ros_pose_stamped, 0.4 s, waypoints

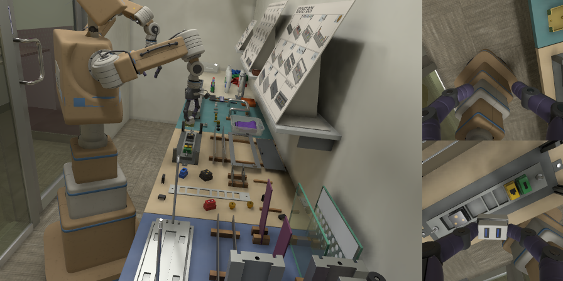R 423 -139 164, 0 0 -100, -87 -50 0, 28, tips 0 -23 145, 0 22 146. L 347 238 282, 0 0 -100, 71 -70 0, 45, tips 0 31 146, 0 -31 146. Base. Camera -176 -1285 627, 49 77 -40, 86 -49 12
right_pose: {position: {x: 0.4228, y: -0.1394, z: 0.1642}, orientation: {x: 0.865, y: -0.502, z: 0.002, w: 0.002}}
right_gripper: {position: 0.0281}
right_thumb: {thumb_x: 0.0000, thumb_y: -0.0227, thumb_z: 0.1455}
right_index: {index_x: 0.0000, index_y: 0.0220, index_z: 0.1462}
left_pose: {position: {x: 0.3467, y: 0.2376, z: 0.2819}, orientation: {x: 0.922, y: 0.386, z: 0.000, w: 0.002}}
left_gripper: {position: 0.0454}
left_thumb: {thumb_x: 0.0000, thumb_y: 0.0312, thumb_z: 0.1459}
left_index: {index_x: 0.0000, index_y: -0.0307, index_z: 0.1465}
base: {forward: 0.0000, left: 0.0000, turn_left: 0.000}

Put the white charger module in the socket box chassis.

right_pose: {position: {x: 0.4214, y: -0.1408, z: 0.1646}, orientation: {x: 0.865, y: -0.502, z: 0.002, w: 0.001}}
right_gripper: {position: 0.0136}
right_thumb: {thumb_x: 0.0000, thumb_y: -0.0080, thumb_z: 0.1397}
right_index: {index_x: 0.0000, index_y: -0.0012, index_z: 0.1379}
left_pose: {position: {x: 0.3453, y: 0.2360, z: 0.2828}, orientation: {x: 0.922, y: 0.386, z: 0.001, w: 0.002}}
left_gripper: {position: 0.0452}
left_thumb: {thumb_x: 0.0000, thumb_y: 0.0314, thumb_z: 0.1459}
left_index: {index_x: 0.0000, index_y: -0.0312, index_z: 0.1465}
base: {forward: 0.0106, left: 0.0134, turn_left: -0.014}
